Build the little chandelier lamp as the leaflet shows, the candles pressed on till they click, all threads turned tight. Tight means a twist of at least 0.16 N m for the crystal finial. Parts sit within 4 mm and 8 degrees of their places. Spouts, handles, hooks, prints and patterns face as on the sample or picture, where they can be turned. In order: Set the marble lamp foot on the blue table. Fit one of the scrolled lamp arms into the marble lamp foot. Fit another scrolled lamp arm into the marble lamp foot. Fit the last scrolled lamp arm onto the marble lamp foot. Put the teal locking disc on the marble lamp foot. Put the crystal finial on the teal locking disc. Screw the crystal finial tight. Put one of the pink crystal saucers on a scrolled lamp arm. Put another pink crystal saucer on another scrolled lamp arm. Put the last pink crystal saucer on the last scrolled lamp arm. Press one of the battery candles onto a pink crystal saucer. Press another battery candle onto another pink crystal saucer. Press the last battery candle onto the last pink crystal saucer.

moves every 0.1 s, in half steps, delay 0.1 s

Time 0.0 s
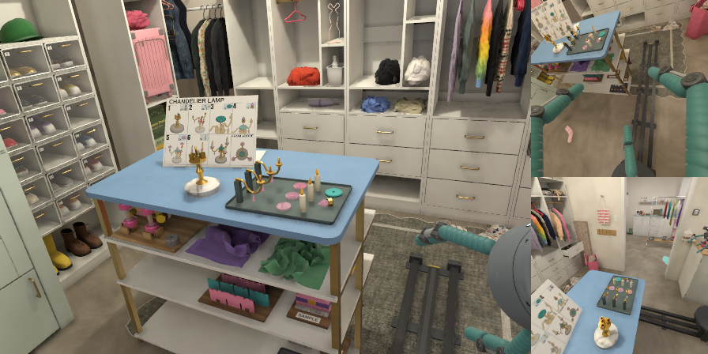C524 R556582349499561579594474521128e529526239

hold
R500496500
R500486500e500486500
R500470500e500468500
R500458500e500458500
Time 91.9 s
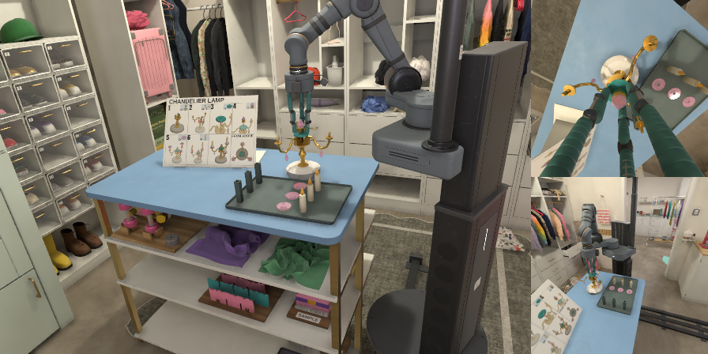C524 R522603582500600500579500439038e575503578

R502500501501392498500
R500500500501392498500
R500500500501394498500
R500500500502394501500
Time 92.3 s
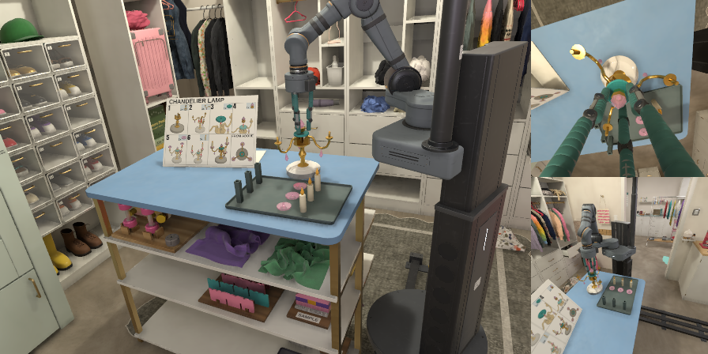C524 R522603582500600500599500514038e575503578

R500500500502402501500
R500500500500438500500
hold
R500500500500496500500
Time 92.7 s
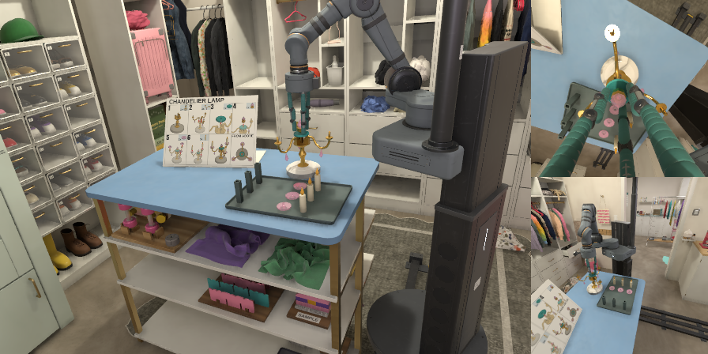C524 R522603582500600500575500566038e575502578

hold
hold
R500500500500502500463
hold
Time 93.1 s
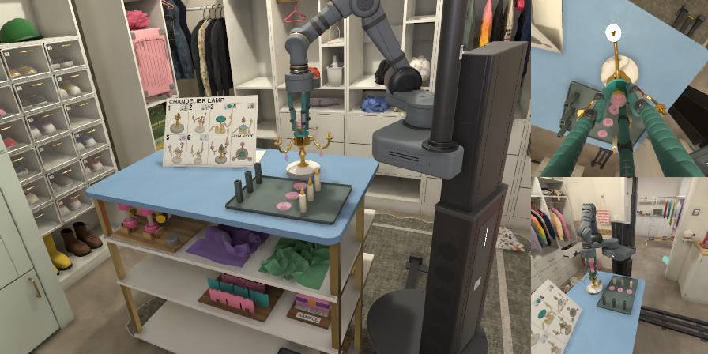C524 R522603582500600500575500566037e575502578

hold
hold
hold
hold
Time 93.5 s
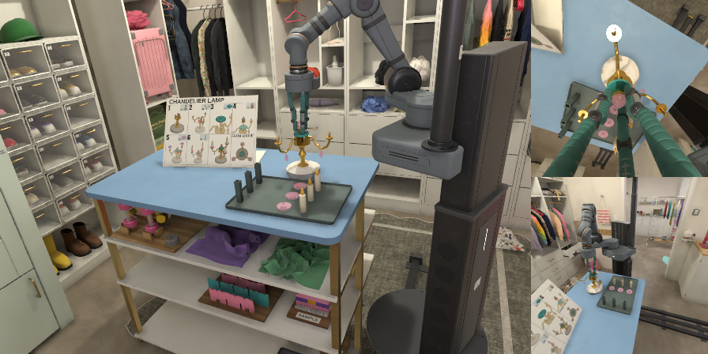C524 R521603583499600500575500566027e575502578

R503500499500504500500
R503500499500526500500e503506502
R503500499500554500500
R503500499500580500500
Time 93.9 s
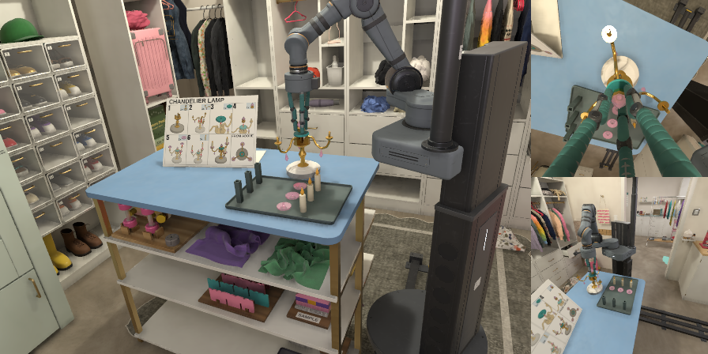C524 R521603583500600500583500555027e575503578

R503500499498598499500
R503500499497606501500
R503500499499606502500
R503500499499608502500
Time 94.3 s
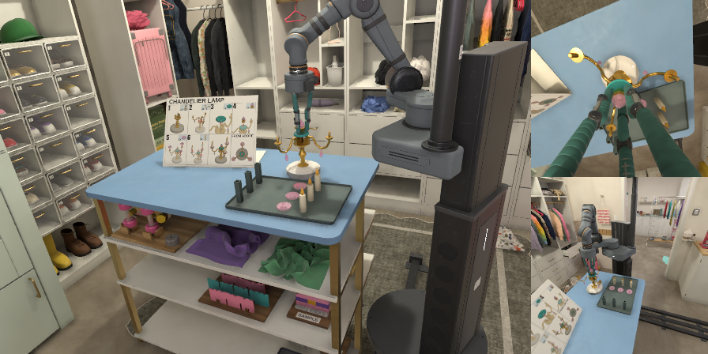C524 R521603583500600500599500487027e575503578

R503500499499608502500
R503500499499608502500
R503500499499606502500
R503500499499606502500
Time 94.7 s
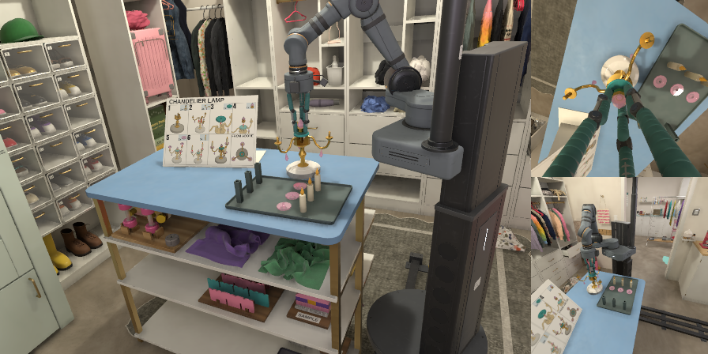C524 R521603583500600501560500420027e575503578

R503500499499606502500e505506503
R503500499499606502500
R503500499498608503500
R503502499498608503500
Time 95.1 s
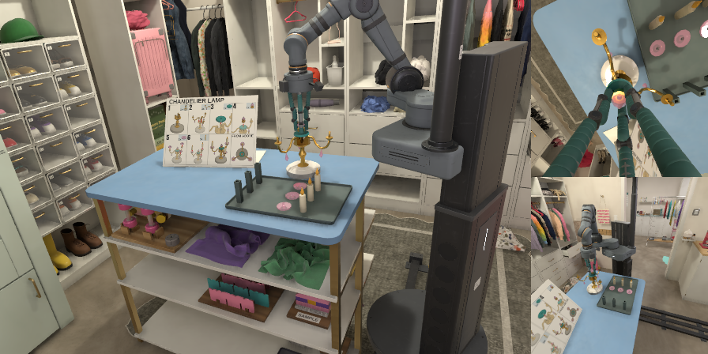C524 R521603582501600500485500401027e575504578

R503502499499606502500
R503500499499606502500
R503500499499608502500
R503500499499606502500
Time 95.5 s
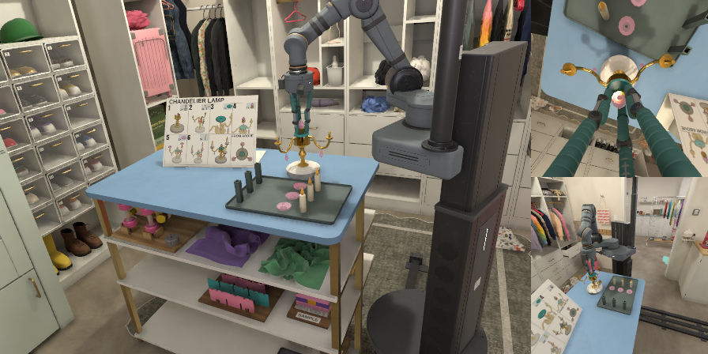C524 R521603583500600500419500441027e575503578

R503502499499606502500
R503502499499608502500
R503502499499608502500
R503502499499608502500
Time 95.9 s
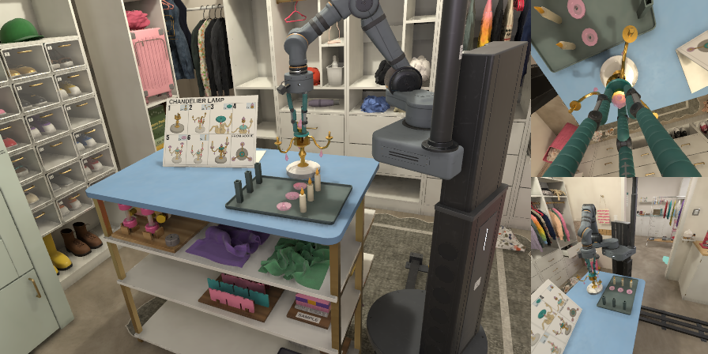C524 R521603583500600500401500517026e575503578

R503502499499606502500
R503502499499608502500
R503502499499606502500e506502501
R503502499499608502500
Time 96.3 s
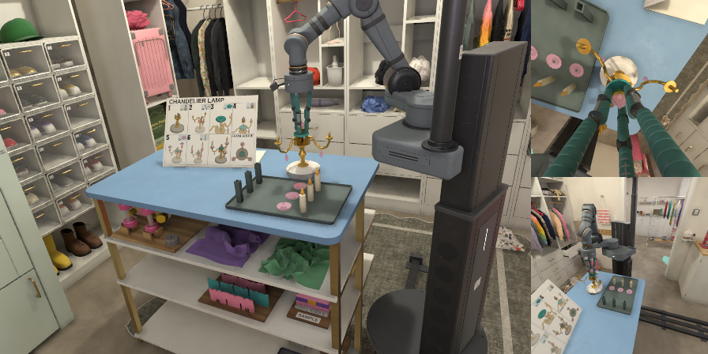C524 R521603583500600501443500582027e574503577

R503502499499600502500
R503502499499562502500
R503502499499522502500
R503500499499504502500
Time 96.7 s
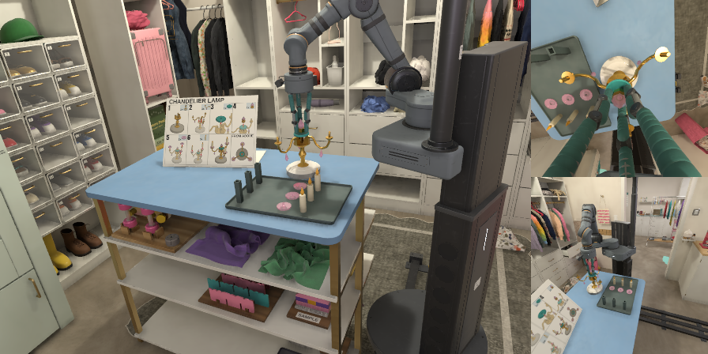C524 R521603583500600501496499600027e574503578

hold
R503500499499496502510
R503500499499472502500
R503500499500446500500
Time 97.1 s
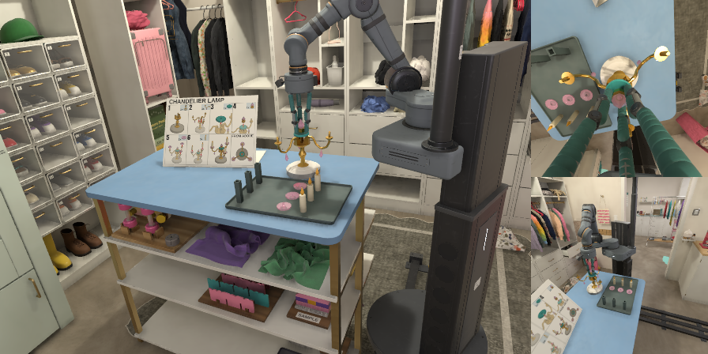C524 R522603583500600500494500600030e575503578

R498500499500420500500
R498500499500402500500
R500500500500394500500
R500500500500394500500
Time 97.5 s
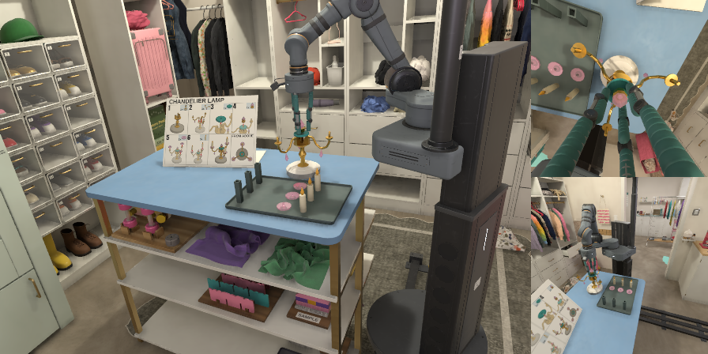C524 R522603582500600500437500577037e575503578

R500500500500394500500
R499500502503394499500
R499500502503394499500
R500500500501394498500
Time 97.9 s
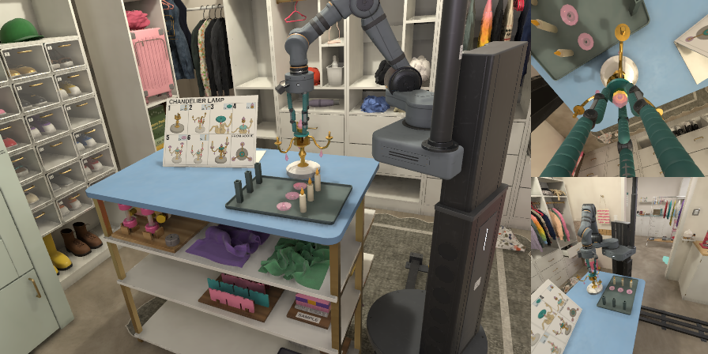C524 R522603583500600501400500509037e575503578

R500500500500394500500
R500500500500392500500
R501500498501394498500
R501500498501394498500
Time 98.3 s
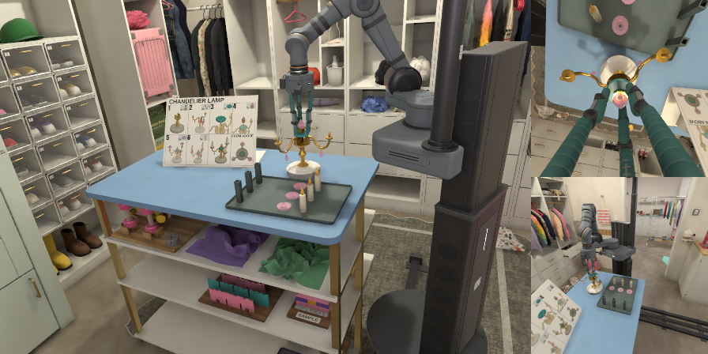C524 R522603582500600500424500435037e575502578

R500502500501394498500
R499502502501394498500e505508503
R500500500500394500500
R500498500500392500500
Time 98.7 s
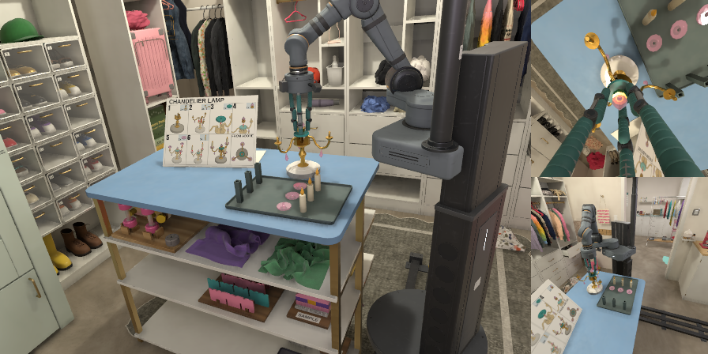C524 R522603582500600500493500400037e575503578

R500500500501394498500
R498502499501394498500
R500500500501394498500
R502498501500394500500
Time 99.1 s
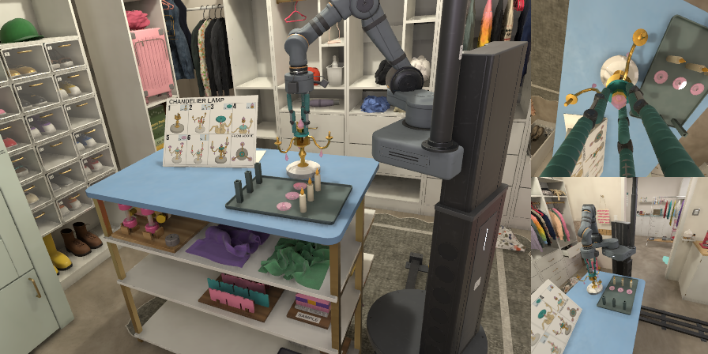C524 R522603582500600500566500425037e575503578

R502500501500394500500
R500500500503394499500
R498500499503394499500
R498500499501394498500
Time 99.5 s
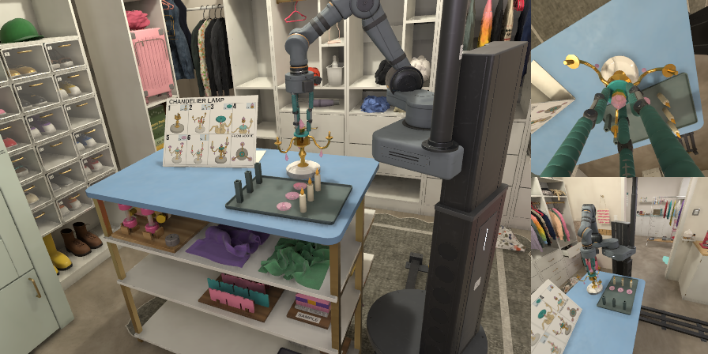C524 R522603582500600500600500495037e575503578

R500500500500394500500
R500500500500402500500
R500500500500438500500
hold
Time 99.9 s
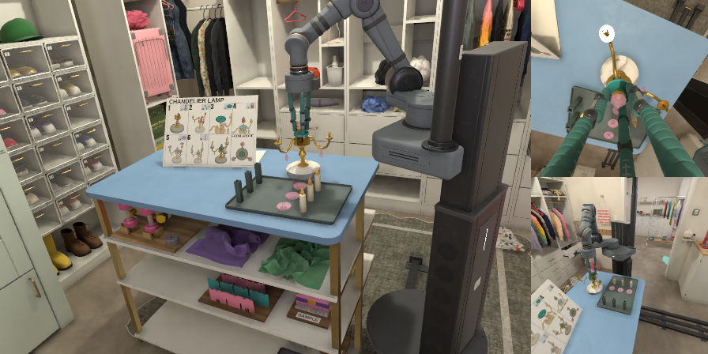C524 R522603582500600500578500563037e575503578

R500500500
hold
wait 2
R500500500500500500463
hold
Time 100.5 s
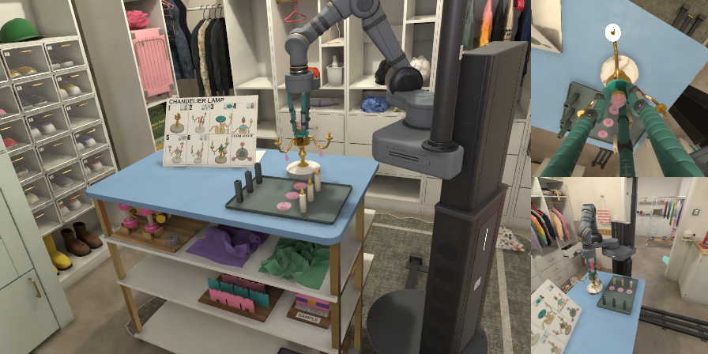C524 R522603582500600500575500566037e575503578

hold
hold
hold
hold
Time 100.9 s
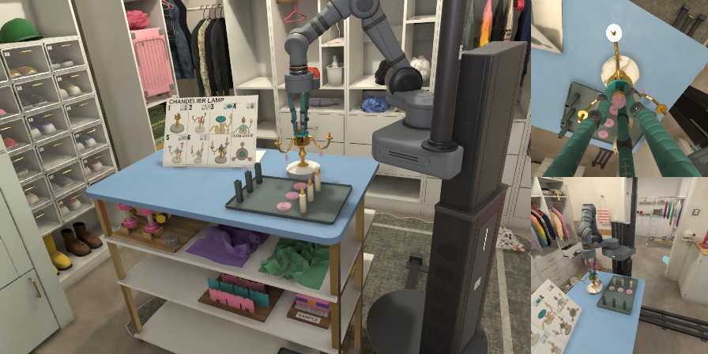C524 R521603583500600500575501566027e575503578

hold
hold
R503500499501514498500
R503500499500540500500
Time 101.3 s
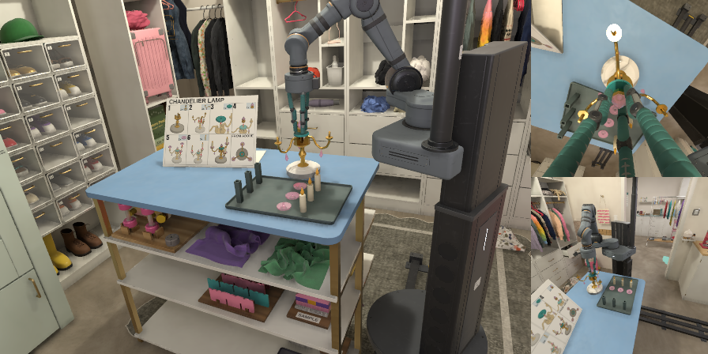C524 R521603583500600500576501565027e575503578

R503500499500568500500
R503500499500590500500
R503500499500602500500
R503500499497606501500
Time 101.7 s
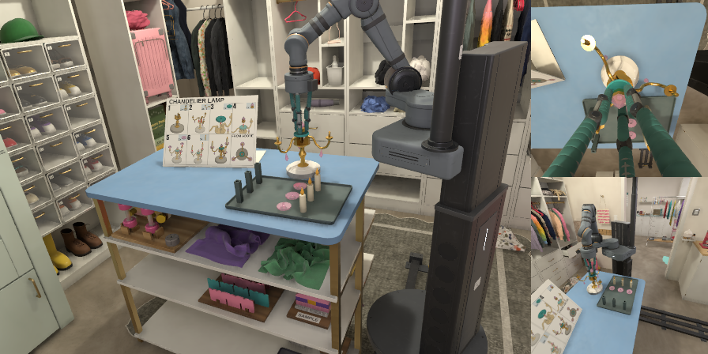C524 R521603583500600500599500517027e575503578

R503500499499608502500e506502501
R503500499499608502500
R503500499499608502500
R503500499499608502500
